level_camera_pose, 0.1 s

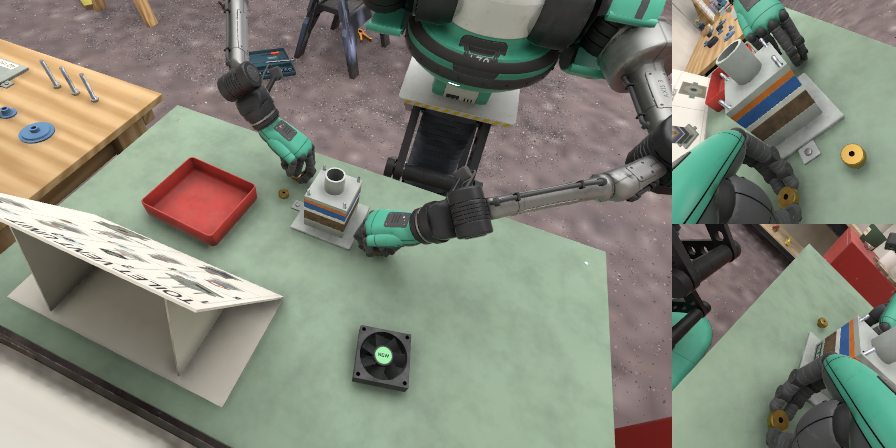R -49 583 571, 0 100 -4, 92 -2 -39, 13, tips 14 32 124, 24 61 125, 6 60 126, -10 43 56, -22 42 51. L 121 583 382, -3 100 3, 92 4 -39, 14, tips 14 -32 124, 23 -59 126, 6 -62 126, -10 -43 55, -22 -42 51. Camera 1421, 5 80 60, 100 -7 0
R488646393500600496592498461013t500500500i500500500m500500500r500500500l500500500 L530646345497600503592504461014t500500500i500500500m500500500r500500500l500500500

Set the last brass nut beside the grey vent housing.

R488646393500600496592498461000t501504499i500498499m500497499l501500500 L530646345497600503592504461000t500496499i500502499m500502499
